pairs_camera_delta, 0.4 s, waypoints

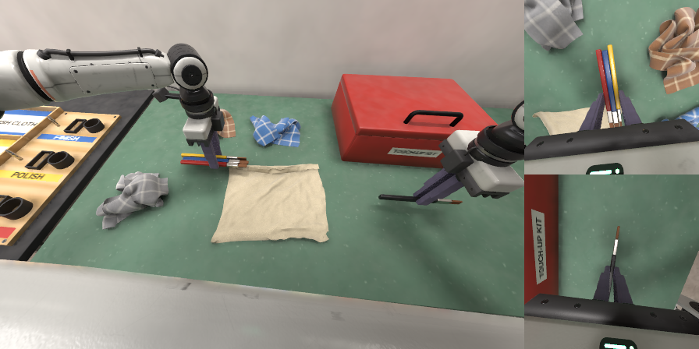R 405 58 463, 1 58 82, -9 81 -58, 9. L -138 -46 547, -1 58 81, 7 -81 58, 34. Base. Head 6 54. Camera 1267, 0 -58 -81

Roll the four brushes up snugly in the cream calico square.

R: position x=-21 y=-13 z=+0 rotation rx=-0.4 ry=+0.4 rz=+1.6 grip=-2 | L: position x=+75 y=+24 z=-18 rotation rx=-0.5 ry=+2.0 rz=+1.9 grip=-4 | base forward=+0 left=+0 turn_left=+0.0
